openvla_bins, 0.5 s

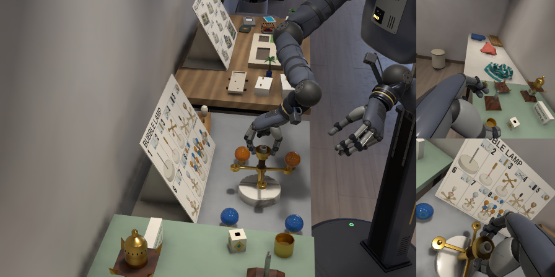R 159 34 1605, -3 84 54, -97 -16 20, 39, tips 14 19 124, 24 72 125, 7 75 125, -10 43 56, -22 42 51. L 310 3 1323, -79 55 27, -6 -51 86, 64, tips 15 -7 125, 24 -86 125, 6 -86 125, -10 -40 66, -21 -39 60. Camera 1864, 2 -84 -54

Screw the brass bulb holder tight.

128 128 128 127 154 143 55 128 127 129 128 128 128 128 127 127 128 128 128 128 128 128 128 128 128 128 128 128 170 128 128 128 128 128 128 128 128 128 128 128 128 128 128 128
